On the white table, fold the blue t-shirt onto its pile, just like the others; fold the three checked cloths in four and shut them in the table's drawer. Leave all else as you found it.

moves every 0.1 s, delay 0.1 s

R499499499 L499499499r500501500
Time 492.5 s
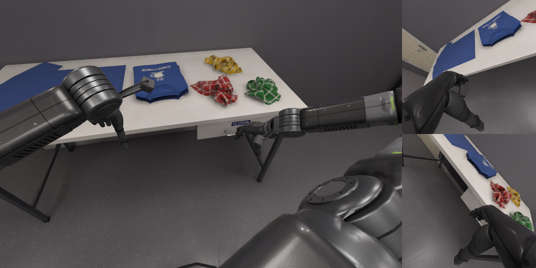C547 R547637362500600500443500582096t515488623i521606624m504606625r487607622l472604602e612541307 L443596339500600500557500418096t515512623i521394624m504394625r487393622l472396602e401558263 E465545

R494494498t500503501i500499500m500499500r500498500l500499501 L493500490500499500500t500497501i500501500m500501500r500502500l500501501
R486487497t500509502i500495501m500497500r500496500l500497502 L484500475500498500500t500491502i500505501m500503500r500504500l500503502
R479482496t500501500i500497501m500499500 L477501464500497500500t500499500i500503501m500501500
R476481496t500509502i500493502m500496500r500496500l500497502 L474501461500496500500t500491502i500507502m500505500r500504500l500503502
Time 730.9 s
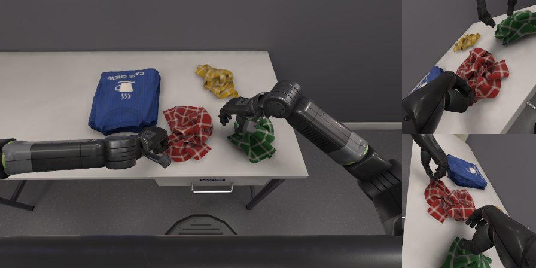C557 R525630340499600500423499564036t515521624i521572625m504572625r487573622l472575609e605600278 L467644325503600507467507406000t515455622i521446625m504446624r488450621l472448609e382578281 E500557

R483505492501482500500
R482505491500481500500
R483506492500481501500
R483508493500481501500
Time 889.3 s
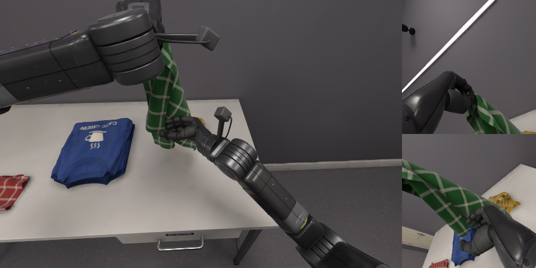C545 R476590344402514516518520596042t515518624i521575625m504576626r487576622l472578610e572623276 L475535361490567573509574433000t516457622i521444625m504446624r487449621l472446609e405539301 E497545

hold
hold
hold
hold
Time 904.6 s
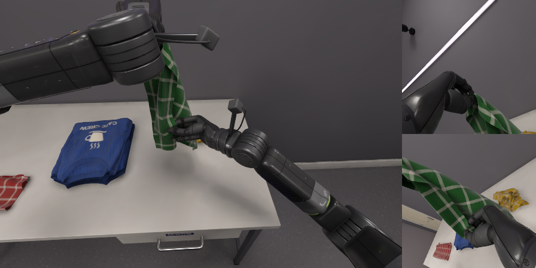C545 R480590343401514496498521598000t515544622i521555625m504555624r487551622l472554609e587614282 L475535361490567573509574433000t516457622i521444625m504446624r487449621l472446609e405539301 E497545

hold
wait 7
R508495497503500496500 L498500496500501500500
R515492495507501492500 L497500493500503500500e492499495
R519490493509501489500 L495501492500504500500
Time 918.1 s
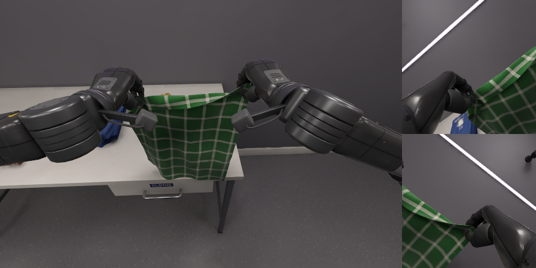C545 R526561348485574565483433572000t515544622i521555625m504555624r487551622l472553609e610574294 L462566345504579562495562421000t516456622i521444625m504446624r487449621l472446609e381555283 E497545

R500512519 L499512520e500506501
R500511521 L499512521e501505502
R499512521 L499512521
R499512522 L499512521
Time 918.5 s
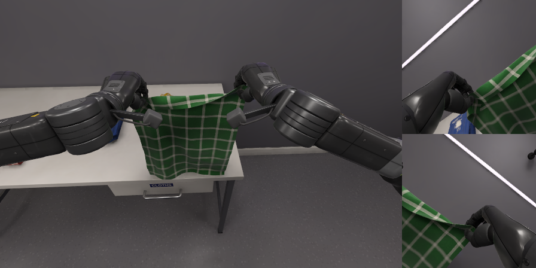C545 R526567356486575565484433573000t515544622i521555625m504555624r487551622l472553609e609577293 L462571353504579561495562421000t516456622i521444625m504446624r487449621l472446609e382558284 E497545

R499512522e498505500 L499511521
R499511522e497503501 L499511522
R499511521 L499511521
R499512521 L499512521
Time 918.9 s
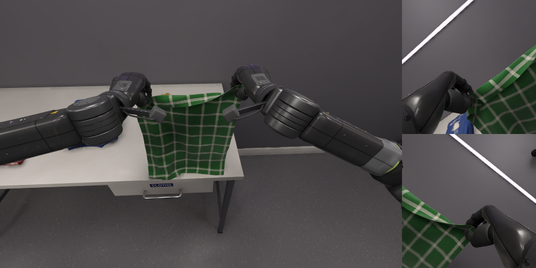C545 R526572365486575565484433573000t515544622i521555625m504555624r487551622l472553609e608580294 L461576362504579561495561421000t516456622i521444625m504446624r487449621l472446609e384561285 E497545

R500512521 L499512521
R500512521 L499512522
R499512520 L499512521
R499513520 L499513520500500500500
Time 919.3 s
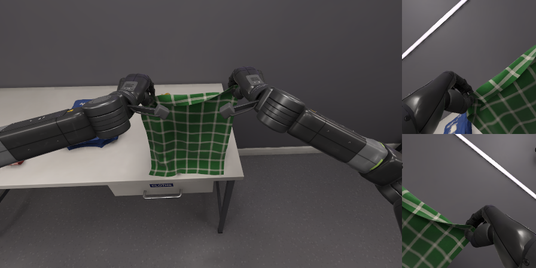C545 R525578374486575565484433573000t515544622i521555625m504555624r487551622l472553609e606582294 L461582372504579561495561421000t516456622i521444625m504446624r487449621l472446609e386564287 E497545

R499514519500500500500 L499514519
R499515519499500500500 L499514519499500500500e507504506
R499516519 L499515519e508503507
R500516519e492502505 L499515519
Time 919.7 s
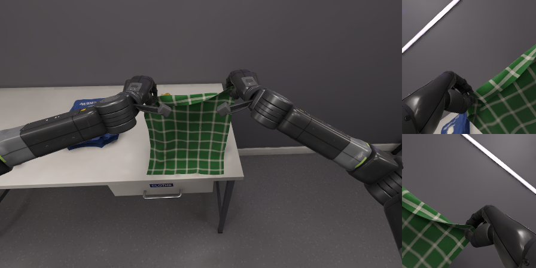C545 R525584383486575564484434573000t515544622i521555625m504555624r487551622l472553609e602585296 L461588380504580561495561421000t516456622i521444625m504446624r487449621l472446609e389567290 E497545

R499515519499500500500 L499516519499500500500
R500514519 L500515518
R500516519 L499516519
R499516518500500500500 L499515518500500500500
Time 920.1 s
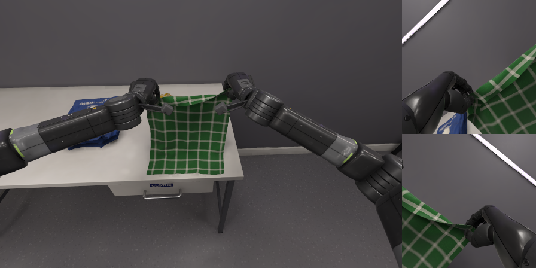C545 R524590391486576563484435574000t515544622i521555625m504555624r487551622l472553609e599586298 L460595388504580559495559420000t516456622i521444625m504446624r487449621l472446609e393568292 E497545

R499514517499500500500 L499514518499500500500
R499514517 L499514517
R500513516 L499513516499500500500
R499513515499500500500 L499513515498500500500
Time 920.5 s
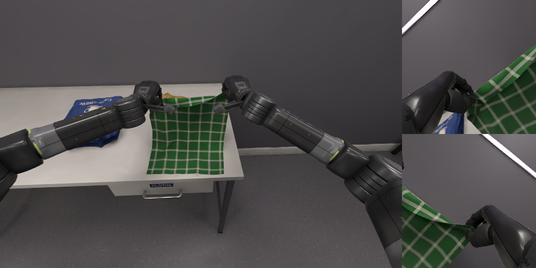C545 R524597399486577562483436575000t515544622i521555625m504555624r487551622l472553609e595588299 L460602396504581558495558419000t516456622i521444625m504446624r487449621l472446609e398572295 E497545

R499512515 L500513515
R499512515 L500513515499500500500e513501508
R500513515500500499500 L499512515499500500500
R500513515499500499500 L499511515498500500500
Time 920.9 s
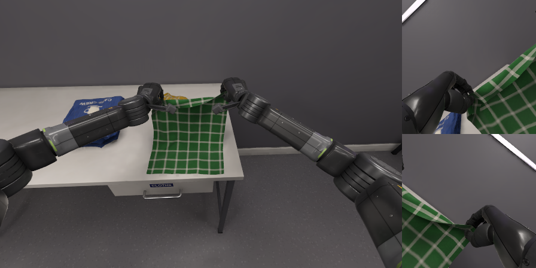C545 R524603405486578561483437576000t515544622i521555625m504555624r487551622l472553609e590589301 L460608403504583556495556418000t516456622i521444625m504446624r487449621l472446609e402573298 E497545

R499512515 L500513515
R499513515 L499513515499500500500
R499512515 L499513515499500501500
R500511513499500500500 L499511514498500501500
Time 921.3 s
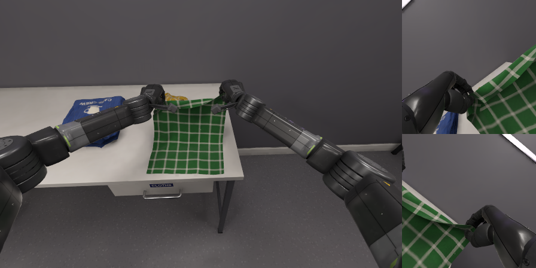C545 R523609412487578561483438577000t515544622i521555625m504555624r487551622l472553609e585589303 L459613409504584554495554416000t516456622i521444625m504446624r487449621l472446609e408574300 E497545

R500507508 L500507508499500500500
L500501502
hold
hold
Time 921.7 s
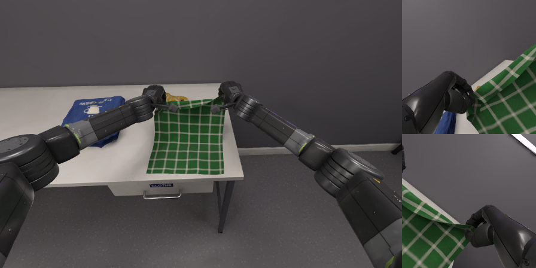C545 R523613416486579560483439577000t515544622i521555625m504555624r487551622l472553609e581589304 L459617413504585553494553415000t516456622i521444625m504446624r487449621l472446609e412575302 E497545

hold
hold
hold
hold
hold
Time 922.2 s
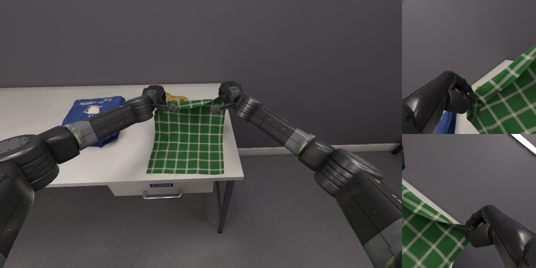C545 R523613416487579560483439577000t515544622i521555625m504555624r487551622l472553609e581589305 L459617413504585553495553415000t516456622i521444625m504446624r487449621l472446609e412575302 E497545

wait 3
R500504493499501500500e502500499 L500504496499500500500
R499510487498502499500 L499509493497500500500
R499514484497502499500 L499513490496500500500
R499514484496502499500 L499512490497500500500
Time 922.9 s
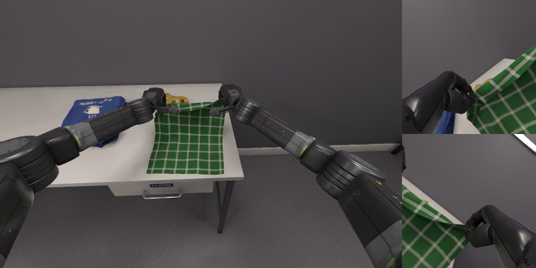C545 R523616413488580559484440579000t515544622i521555625m504555624r487551622l472553609e582590304 L459620412504586551494551414000t516456622i521444625m504446624r487449621l472446609e412576302 E497545

R500513483496502500500 L500512489497500501500
R499511482497501500500 L500510488496500501500
R499509480498501499500 L500508485495500500500
R500507480498501499500 L499506483495500500500
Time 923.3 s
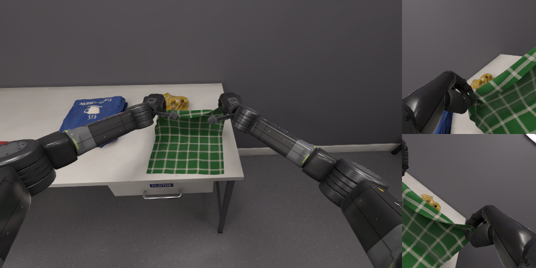C545 R523621406490583555485444582000t515544622i521555625m504555624r487551622l472553609e585594301 L459625408503589546494546412000t516456622i521444625m504446624r487449621l472446609e411577301 E497545

R500506479498501500500 L499505482495500500500e491495497
R500505479498501500500 L499504481495500500500e491495497
R499505478498501500500 L500503481495500500500e492496497
R499504478498501499500 L500504481495500501500e492497496
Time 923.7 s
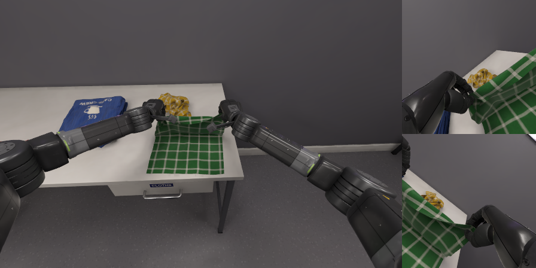C545 R523624398491584553486446583000t515544622i521555625m504555624r487551622l472553609e588597298 L459627400503592540494540409000t516456622i521444625m504446624r487449621l472446609e406576299 E497545

R499505478498501499500 L500504481495500501500e493497497
R500505479498501500500 L500504482495500500500e493498497
R500506479498501500500 L500504482495500500500e493499496
R499507480498501500500 L500506482495500500500e494498497
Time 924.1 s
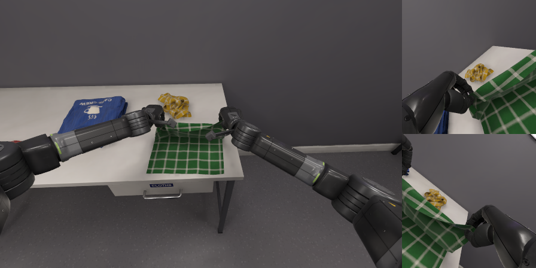C545 R523626390492586551487449585000t515544622i521555625m504555624r487551622l472553609e591599294 L459629393502594534494534406000t516456622i521444625m504446624r487449621l472446609e403575297 E497545

R499508481498501499500 L499507483494500501500
R500510482497502499500e503504495 L499508484493500501500
R499512482497502500500e503504495 L500509485493500500500
R499513482497502500500 L499510485493500500500
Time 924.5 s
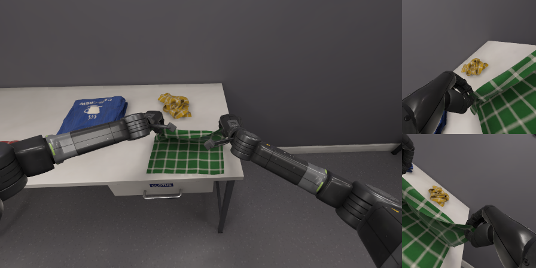C545 R523630382494588548489452587000t515544622i521555625m504555624r487551622l472553609e593601291 L458633386501597526494526404000t516456622i521444625m504446624r487449621l472446609e401574296 E497545

R499513482 L499511485493500501500
R499512483498501500500 L499511485492500501500
R499513484498502500500 L500511485492500500500
R499514484497502499500 L500511486493500500500
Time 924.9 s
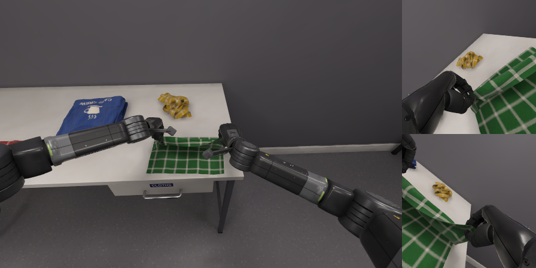C545 R522636376495589545490454588000t515544622i521555625m504555624r487551622l472553609e594604288 L458638380501599515494515401000t516456622i521444625m504446624r487449621l472446609e400574296 E497545

R499515484498502499500 L499512487492500501500
R499515486498502500500 L500511489492500501500
R499516487498503500500 L500511490492500500500
R499517487498503500500 L500513490492500500500
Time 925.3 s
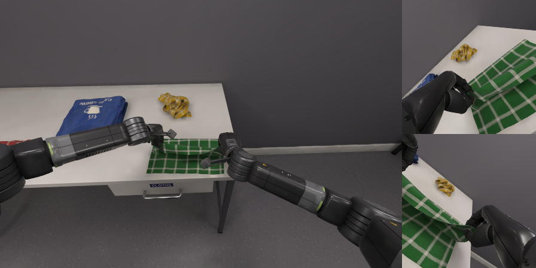C545 R522643370496590543493457590000t515544622i521555625m504555624r487551622l472553609e593607285 L458643375500600505494505400000t516456622i521444625m504446624r487449621l472446609e400574296 E497545

R498517487 L499513490492500501500
R499516488499502500500e497505495 L500511490492500501500
R500510492499502500500 L500507493
hold
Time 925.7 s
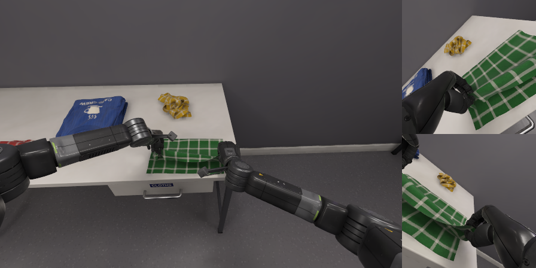C545 R521650365498591541496459591000t515544622i521555625m504555624r487551622l472553609e592611282 L457649371499600493494493400000t516456622i521443625m504446624r487449621l472446609e401575297 E497545

hold
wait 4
L501498500
hold
hold
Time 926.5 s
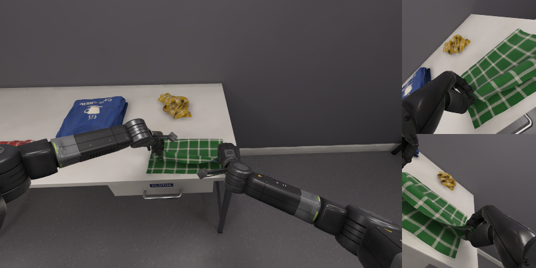C545 R521650365498591541496459591000t515544622i521555625m504555624r487551622l472553609e592611282 L458649371499600493494493400000t516456622i521443625m504446624r487449621l472446609e402575297 E497545

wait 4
R500493505501499500500 L500494504501500500500
R501486511 L500489509502500500500
R501482514501499500500 L500485512503500499500
R501482514501499500500 L500485512503500500500
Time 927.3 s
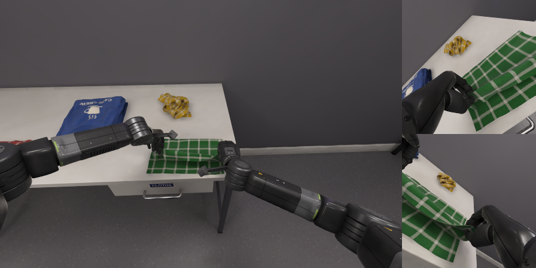C545 R521648367498591541495459591000t515544622i521555625m504555624r487551622l472553609e592610283 L458647373499600495494494400000t516456622i521443625m504446624r487449621l472446609e402575297 E497545

R501483513502498500500 L501486512503500500500e504492505
R501482514 L501486512503500500500
R501483514502499500500 L501486512503500500500
R501483515 L501486512503500500500
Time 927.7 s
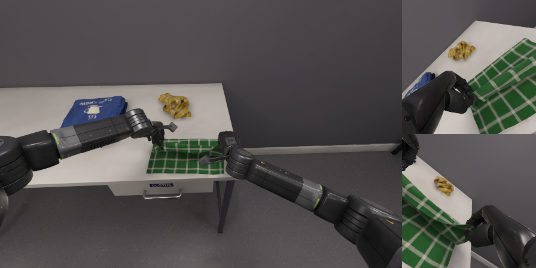C545 R522641373497590543494457590000t515544622i521555625m504555624r487551622l472553609e592607287 L458641378500600499494499400000t516456622i521443625m504446624r487449621l472446609e403572299 E497545

R501485515501499500500 L501486513504500500500
R500484515501498500500 L500486513504500500500
R500485515e498489510 L500487513504500499500
R500484515501499500500e498489510 L500487513504500499500
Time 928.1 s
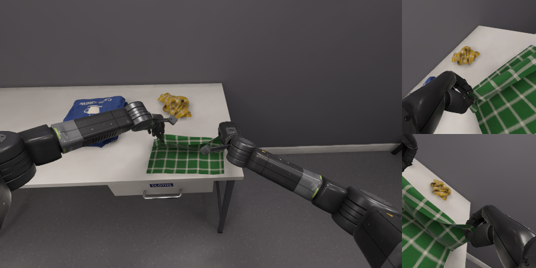C545 R522635379496590544492456589000t515544622i521555625m504555624r487551622l472553609e591604290 L458636384500600503494503400000t516456622i521443625m504446624r487449621l472446609e405570300 E497545

R501484515e497490510 L501487513504500500500
R500485515501499501500e497492509 L501487513504500500500
R501484516502499501500e496491509 L501486513504500500500
R501485515 L500487514504500500500
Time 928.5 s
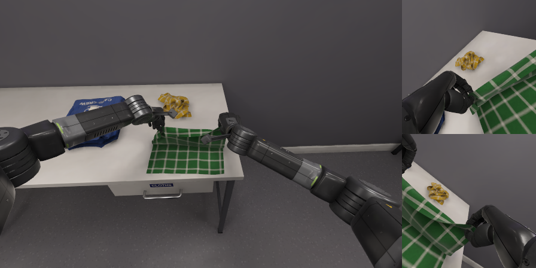C545 R522629386495589545491455589000t515544622i521555625m504555624r487551622l472553609e590600294 L458632390501600508494508401000t516456622i521444625m504446624r487449621l472446609e407569301 E497545

R501485516 L501488514504500500500
R501487516501499500500 L500490514504500500500
R501489518502499500500 L500491515504500500500
R501491518 L501493516504500499500
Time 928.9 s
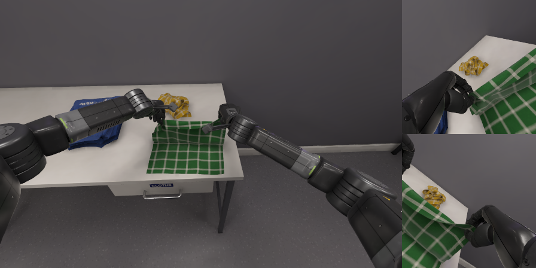C545 R522624393495588546490453588000t515544622i521555625m504555624r487551622l472553609e588597298 L458627396501599514494514401000t516456622i521444625m504446624r487449621l472446609e410568303 E497545

R500492519502499500500 L501494516504500499500
R501493519 L500495516504500500500
R501494519 L501496516505500500500
R501494517502500500500 L501497515505500500500
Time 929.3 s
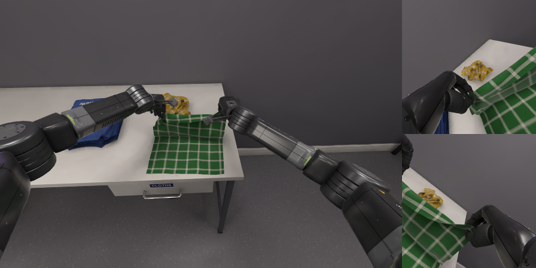C545 R523621401494588548489452587000t515544622i521555625m504555624r487551622l472553609e585594301 L459625404501598519494519402000t516456622i521444625m504446624r487449621l472446609e414568305 E497545

R500497511 L500498509
R500500503 L500500502501500500500
R500504494500500500500 L500504494498500500500
R500508486499500500500e506503496 L500507488496500500500
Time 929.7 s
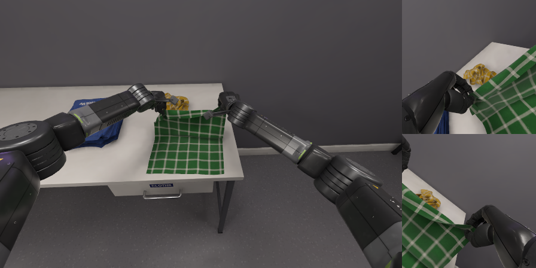C545 R523620406494587549489450586000t515544622i521555625m504555624r487551622l472553609e582593302 L459625408501597523494523403000t516456622i521444625m504446624r487449621l472446609e418569306 E497545

R500510482 L499508484495500500500
R500510481499501500500 L499509482495500500500e493499498
R499511481498501500500 L499510482494500501500
R500511482 L499509483494500501500
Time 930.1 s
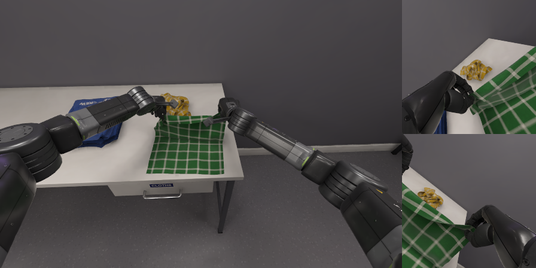C545 R523624401494587548489451587000t515544622i521555625m504555624r487551622l472553609e585595300 L459629403501599516494516402000t516456622i521444625m504446624r487449621l472446609e415570305 E497545

R500512482499501500500 L500510484494500500500
R499512482499501500500 L500511484493500500500
R499512482498501500500 L499511484492500501500
R500512483 L500511485492500501500
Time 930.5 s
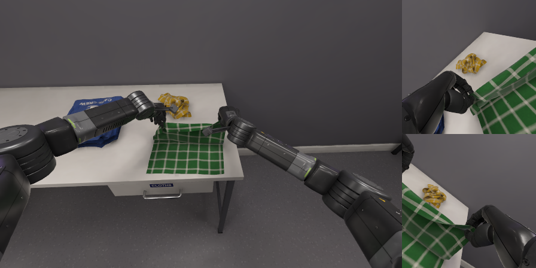C545 R522630393495588547491453588000t515544622i521555625m504555624r487551622l472553609e587599296 L458633396501600508494508400000t516456622i521444625m504446624r487449621l472446609e413570304 E497545

R500513482499501500500 L500512485491500500500
R499513482499501500500 L500512485491500500500
R499513483499502500500 L499511485491500501500
R499513483e502506494 L499511485492500501500
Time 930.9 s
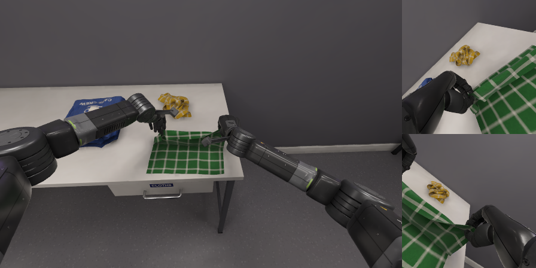C545 R522635387496589545492455589000t515544622i521555625m504555624r487551622l472553609e588603292 L458639390500600495494495400000t516456622i521443625m504446624r487449621l472446609e413571304 E497545

R499513483498501499500 L500511486492500500500
R500513483498501499500 L499511486492500500500
R499513482498501500500 L500510486492500501500
R499513482499501500500 L499510486492500501500
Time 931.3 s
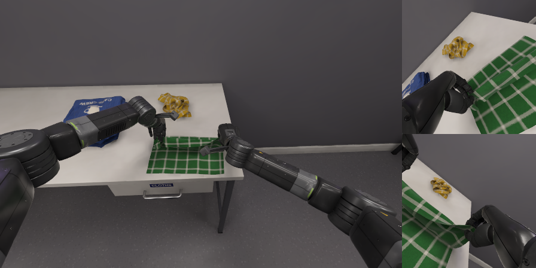C545 R522641380497590543493457590000t515544622i521555625m504555624r487551622l472553609e589605290 L458644384499599484494484401000t516456622i521443625m504446624r487449621l472446609e414573304 E497545

R499512483499502500500 L500509486492500501500
R499513483 L499509486492500500500
R499513483498501500500 L499509486492500500500
R499513483498501500500 L499510487492500500500e506501502
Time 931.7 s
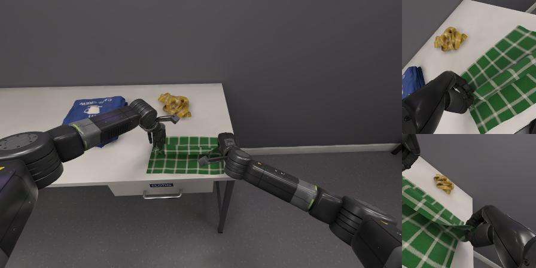C545 R521646373498591542495458590000t515544622i521555625m504555624r487551622l472553609e590609286 L458648379498596473494473404000t516456622i521443625m504446624r487449621l472446609e415574304 E497545

R499507489 L500506491e505500503
L500501497498500501500
hold
L500498499
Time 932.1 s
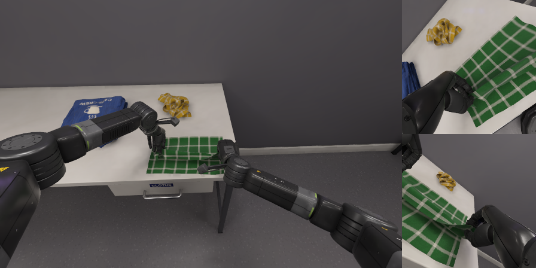C545 R521650369498591541496459591000t515544622i521555625m504555624r487551622l472553609e590611283 L457651375498594466494466406000t516456622i521443625m504446624r487449621l472446609e416575304 E497545

hold
hold
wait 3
R500500496 L500499496499500500500
R500500492501500500500 L500499493497500500500
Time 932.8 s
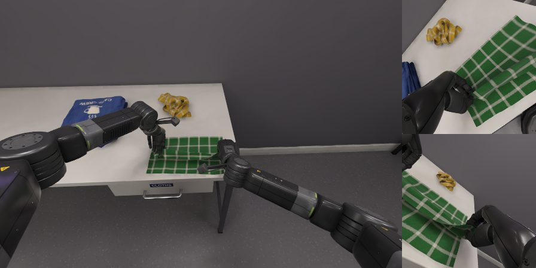C545 R521650369498591541496459591000t515544622i521555625m504555624r487551622l472553609e590611283 L457651375498594466494466406000t516456622i521443625m504446624r487449621l472446609e416575304 E497545

R501501490 L499499492496500500500
R500501490502500500500 L499499492497500500500
R500501490 L500499492497500500500
R500500490 L500499491496500500500
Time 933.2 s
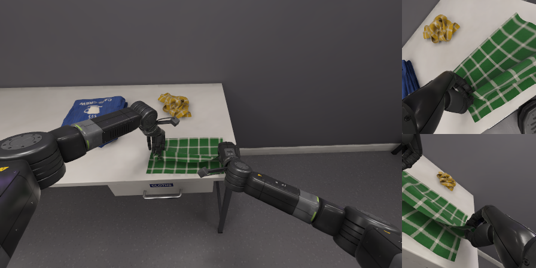C545 R521651366498591542496458591000t515544622i521555625m504555624r487551622l472553609e591612281 L457651372498592462494462408000t516456622i521443625m504446624r487449621l472446609e416575304 E497545

R500500491501500500500 L500498492496500500500
R500501492 L500498492496500500500
R500501494501500500500
Re501498501
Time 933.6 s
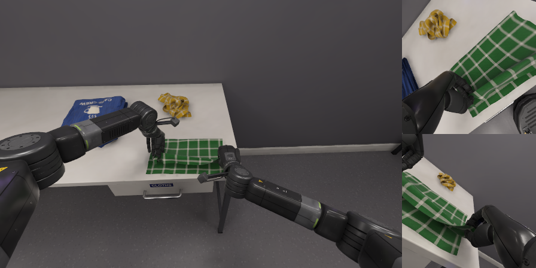C545 R521651363498590543496457590000t515544622i521555625m504555624r487551622l472553609e592613279 L457650369497590457494457410000t516456622i521443625m504446624r487449621l472446609e416575304 E497545

hold
hold
hold
hold
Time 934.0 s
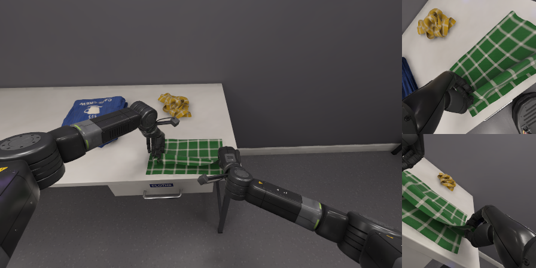C545 R521652362498590544496456590000t515544622i521555625m504555624r487551622l472553609e592613279 L457651369498590456494456410000t516456622i521443625m504446624r487449621l472446609e416575304 E497545

R500498499
Lt500495498i499507498m500499500r500498501l500499500
Lt500503500i499501499m500496501r500494501l500494500
Lt499511502i500496500m500493501r500492500l500493500
Lt500512502i500494500m500493501r501492499l500491500
Lt500510502i500494501r500494500
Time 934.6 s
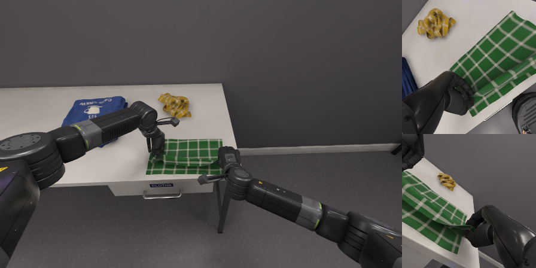C545 R521652362498590544496456590000t515544622i521555625m504555624r487551622l472553609e592613279 L457651369497590456494456410006t515463623i521441625m504441625r487442622l472440609e416575304 E497545

Lt500504501i500498500
Lt500506500i500495500m500494500r500493500l501494500
Lt500509500i500491500m500491500r500491500l501491500
L500498499
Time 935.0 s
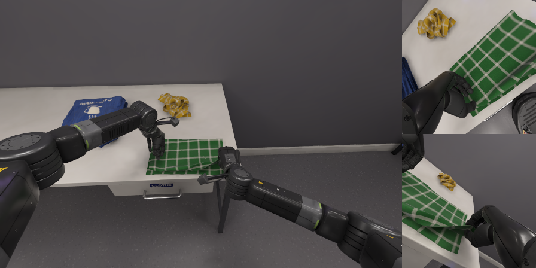C545 R521652362498590544496456590000t515544622i521555625m504555624r487551622l472553609e592613279 L457651369498590456494456410021t515471624i521435625m504435625r487434621l472433609e416575304 E497545

Li500496500r500496500
Lt500501500
Lt500501500r500499500l500499500
Lt500506500i500494500m500494500r500494500l500494500
Lt500508500i500491500m500492500r500492500l500491500
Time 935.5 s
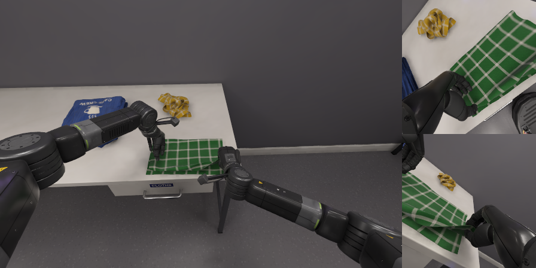C545 R521652362498590544496456590000t515544622i521555625m504555624r487551622l472553609e592613279 L457650369498590456494456410034t515478624i521429625m504429625r487428621l473426609e416575304 E497545

Li500493500r500493500
hold
hold
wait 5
R497486504501499500500 L495491496503496496500
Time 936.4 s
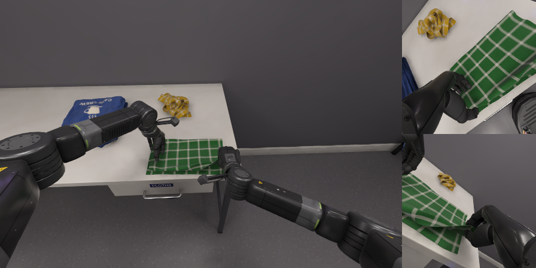C545 R521652362498590544496456590000t515544622i521555625m504555624r487551622l472553609e592613279 L457650369498590456494456410049t515485624i521421625m504421625r487420621l473418609e416575304 E497545

R493472510502498500500 L491483494506493491500r500501500l500501500
R491463513503497500500 L487478493508491488500
R490465512503496500500 L488479493508492488500
R491465512503496500500e499487516 L488480493507492488500
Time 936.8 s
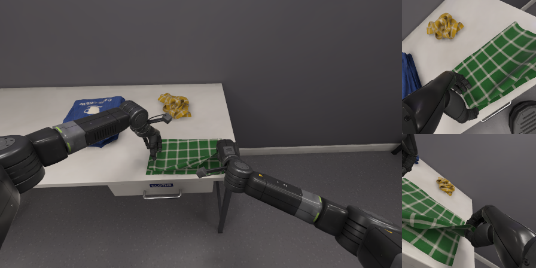C545 R519643366497589546494454589000t515544622i521555625m504555624r487551622l472553609e592611282 L455645368510592463497463407050t515485624i521421625m504421625r487421622l473419609e405573299 E497545

R492465512503497500500e498486517 L489481493507491488500t500499500
R492466511503497500500e497487516 L490482493507491488500i500501500m500501500
R490466510503497501500e496488514 L490483492507491488500
R489465509503496501500 L490485492508491488500
